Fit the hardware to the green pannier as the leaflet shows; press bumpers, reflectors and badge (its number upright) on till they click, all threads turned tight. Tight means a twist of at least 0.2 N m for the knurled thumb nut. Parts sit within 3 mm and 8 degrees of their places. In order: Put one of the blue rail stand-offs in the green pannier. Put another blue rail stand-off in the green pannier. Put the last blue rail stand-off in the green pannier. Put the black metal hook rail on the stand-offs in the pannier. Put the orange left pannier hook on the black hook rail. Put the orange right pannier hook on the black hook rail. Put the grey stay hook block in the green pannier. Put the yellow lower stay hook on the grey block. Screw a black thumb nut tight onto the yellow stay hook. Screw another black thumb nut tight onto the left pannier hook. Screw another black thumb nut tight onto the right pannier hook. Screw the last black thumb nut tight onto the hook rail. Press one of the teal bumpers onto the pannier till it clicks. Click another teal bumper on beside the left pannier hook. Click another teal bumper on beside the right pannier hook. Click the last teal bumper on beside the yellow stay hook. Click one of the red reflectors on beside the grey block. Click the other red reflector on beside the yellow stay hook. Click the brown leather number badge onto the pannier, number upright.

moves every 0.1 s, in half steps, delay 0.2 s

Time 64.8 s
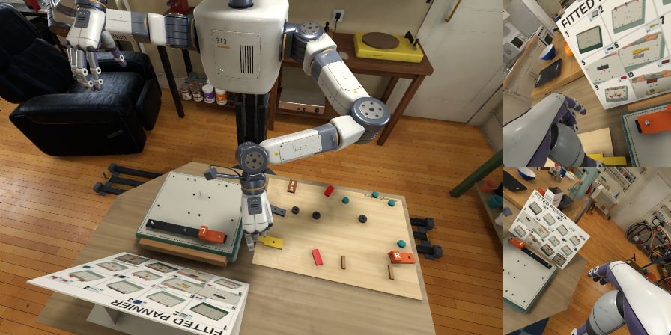C551 R407580393500600500479500402096t515488623i521606624m504606625r487607622l472604602e352571460 L503655318499600502481497598059t515504624i515403625m506456574r490460566l478461560e578602374

L618502490505462497500e555494529
L617502489505460497500e549492527
L617502489503460497500e543492526
L617500489503460497500e542492528
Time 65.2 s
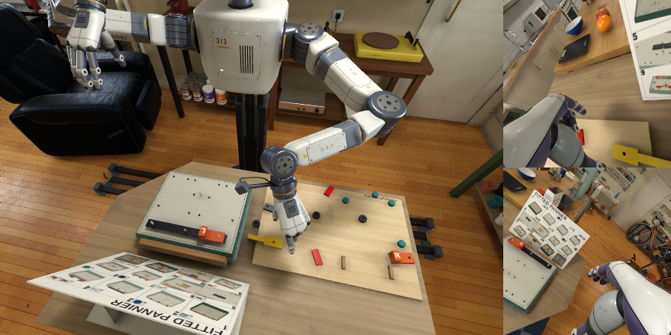C551 R407580393500600500479500402096t515488623i521606624m504606625r487607622l472604602e352571460 L524656316499600504459496591059t515504624i515403625m506456575r490460566l478461560e587602378

L618500490503460497500e539494527
L617500489503462497500e537490526
L618502490503462497500
L619500488503462495500
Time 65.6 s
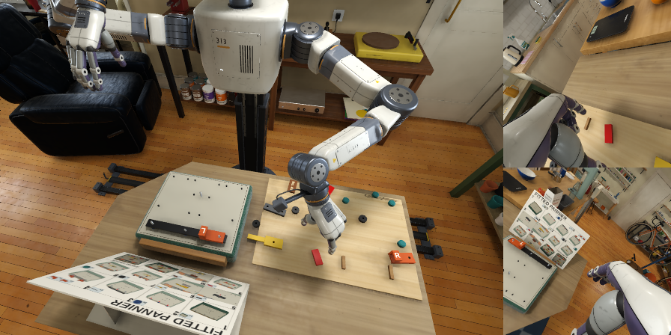C551 R407580394500600500479500402096t515488623i521606624m504606625r487607622l472604602e352571460 L550656314499600507433495574059t515504624i515403625m506456575r490460566l478461560e597600385

L618502490505460495500
L617500489503460495500
L617502489503460497500
L617504489503462495500e508496508
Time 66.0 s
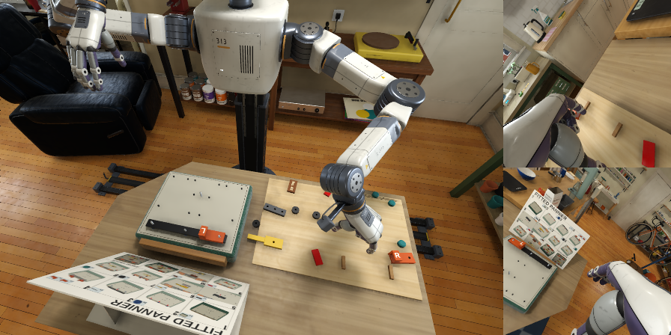C551 R407580394500600500479500402096t515488623i521606624m504606625r487607622l472604602e352571460 L570656312500600509418495557059t515504624i515403625m506456575r490460566l478461560e601599388

L614514491503462495500e501498502
L612528490502462494500e493504494
L604548490502462494500e481516485
L591568491502462492500e465526474
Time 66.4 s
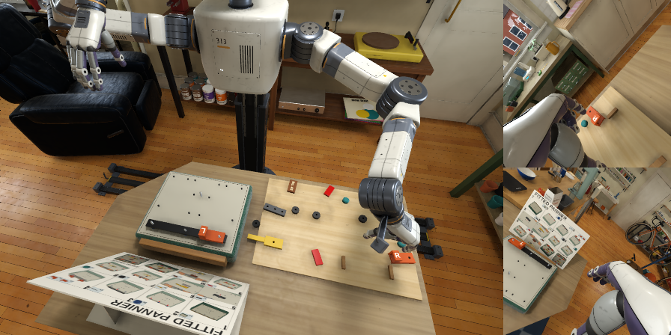C551 R407580394500600500479500402096t515488623i521606624m504606625r487607622l472604602e352571460 L596658310499599512404496529059t515504624i515403625m506456575r490460566l478461560e602599389

L572576494502466494500
L553570495501476496500
L532550498501488496500
L513524499
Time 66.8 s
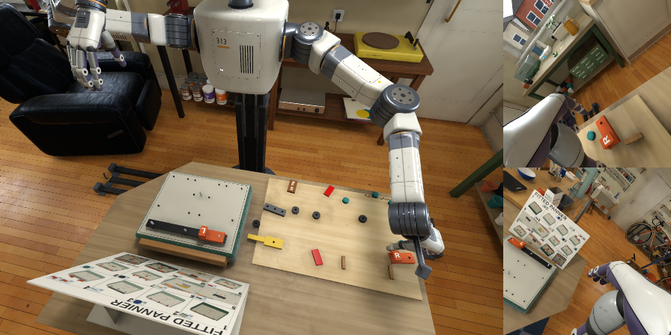C551 R407580393500600500479500402096t515488623i521606624m504606625r487607622l472604602e352571460 L613671308500599513400499505059t515504624i515403625m506456575r490460566l478461560e595605384

hold
hold
hold
L501518504492498500500
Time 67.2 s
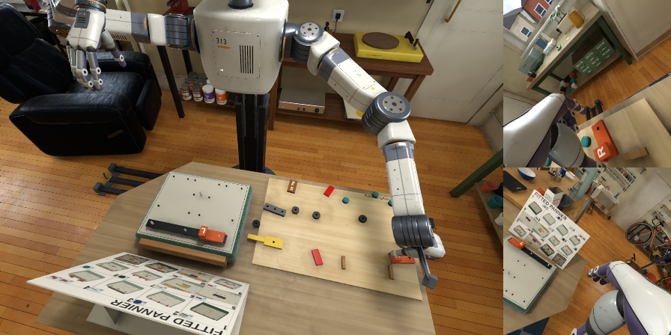C551 R407580394500600500479500402096t515488623i521606624m504606625r487607622l472604602e352571460 L616675308501599514400500502059t515504624i515403625m506456575r490460566l478461560e593606383

L501536511485498500500
L503548513483498502500
L501550511487500501500t501498500i500501500
L500544506492500500500t501494501i500506501m500500499r500500499l500500499
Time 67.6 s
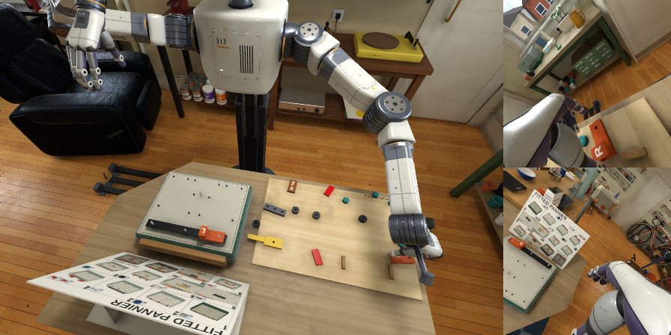C551 R407580393500600500479500402096t515488623i521606624m504606625r487607622l472604602e352571460 L616680309501600508400500501059t515504624i515403625m506456575r490460566l478461560e597608387

L498532501t500495500i500504500r500500501l501500500
L498516499t500495500i500505500r500500501
L500506500500498500500t500493500i500506500r500500499l500500499
Lt501482500i501516500m500500497r500500497l500500498
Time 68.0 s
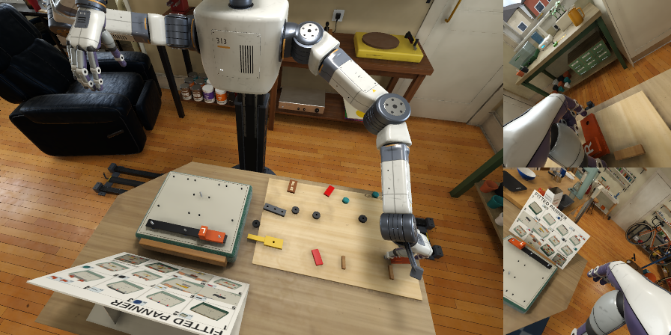C551 R407580393500600500479500402096t515488623i521606624m504606625r487607622l472604602e352571460 L616687310500600503400500501052t515499624i515408626m506456574r490460566l479461559e597611388

Lt501473499i501523499l501500497
Lt501475498i501522498m500500497r500500497
L500500500t501475498i501523498m500500497r500500497l501499497
L500476500t502476498m500500497r500500497
